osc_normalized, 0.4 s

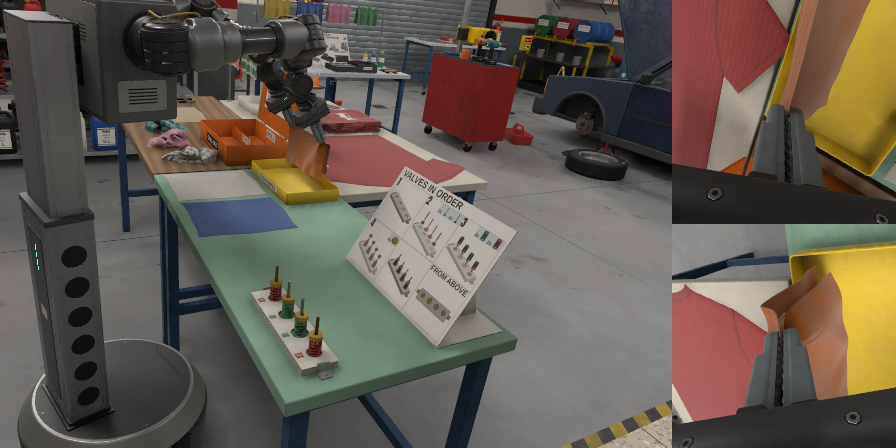R 687 -98 218, 45 -10 -89, -88 14 -46, 2. L 722 99 215, 46 -10 -88, -87 14 -47, 2. Base. Camera -495 -1384 697, 65 64 -41, 73 -67 11

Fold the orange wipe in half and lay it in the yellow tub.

[0.158, 0.115, -0.009, 0.009, -0.093, -0.100, 1.00, 0.236, 0.102, 0.013, -0.004, -0.093, -0.111, 0.97, 0.000, 0.000, 0.000]
